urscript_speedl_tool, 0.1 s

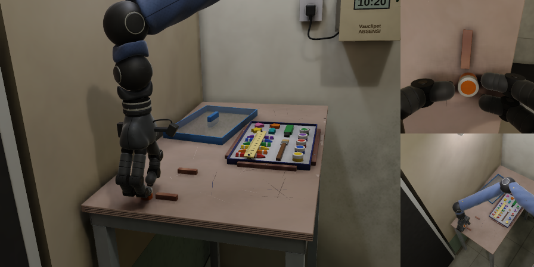R -143 413 845, 1 100 0, -29 0 -96, 29, tips 0 -26 159, 15 26 160, -15 26 160. Base. Camera 437, -2 32 95, 100 5 0

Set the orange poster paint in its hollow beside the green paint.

speedl(in_tool([-0.002, 0.000, 0.030, 0.00, 0.00, 0.00]), a=5)
rq_move(217)
set_thumb([0.000, 0.052, -0.001])
set_index([0.000, -0.051, 0.001])
set_middle([0.000, -0.051, 0.001])
set_base([0.000, 0.000, 0.00])
